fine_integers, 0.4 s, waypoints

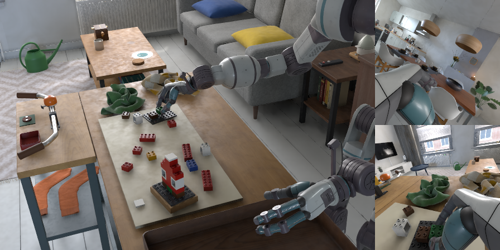R 400 -812 50, 64 -12 -76, -21 -98 -2, 14, tips 22 34 153, 23 81 154, 9 56 78. L 762 120 287, 57 -72 -39, -82 -53 -22, 119, tips 21 14 152, 30 -130 154, 6 -130 154. Base. Camera 1413 649 1030, -53 -67 -52, -77 64 -4
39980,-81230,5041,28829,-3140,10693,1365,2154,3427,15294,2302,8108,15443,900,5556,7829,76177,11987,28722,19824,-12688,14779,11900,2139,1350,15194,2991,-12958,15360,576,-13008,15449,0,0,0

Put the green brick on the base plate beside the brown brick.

40499,-81462,4765,28893,-3004,10575,0,2239,4448,15025,2434,7039,15244,900,5558,7819,76195,11978,28705,19824,-12684,14772,11900,2133,1348,15195,2991,-12955,15361,576,-13005,15449,-1,-2,1
